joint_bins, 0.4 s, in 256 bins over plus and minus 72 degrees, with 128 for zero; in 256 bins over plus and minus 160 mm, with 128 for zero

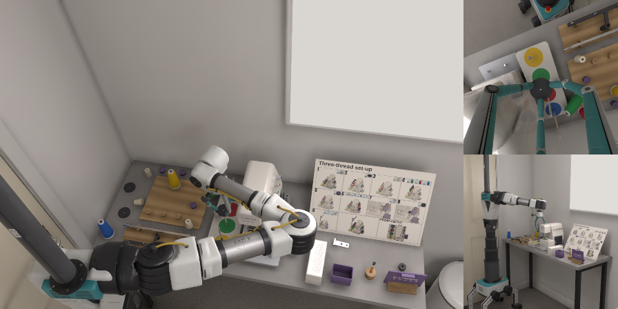R joints 67 73 -76 133 79 -89 30, 428 -312 932, 0 -1 -100, 87 49 0, 39, tips 0 -25 199, 24 14 199, -22 13 199. Torso joints 403. Base. Camera -418 -512 2281, 63 11 -77, 6 -99 -9

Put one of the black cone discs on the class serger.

123 126 118 124 117 138 128 35 128 128 128 128 128 128 128 128 128 128 128 128 128
